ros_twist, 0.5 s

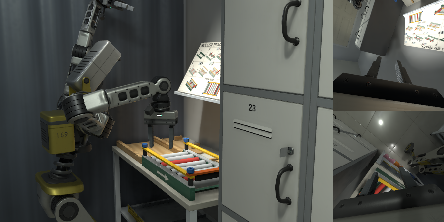R 163 -512 227, 0 0 -100, -71 70 0, 60. L 312 43 757, 40 -87 -28, 88 45 -13, 41. Camera -464 -1599 551, 51 85 -16, 86 -51 -1

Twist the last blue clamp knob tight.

finished: true
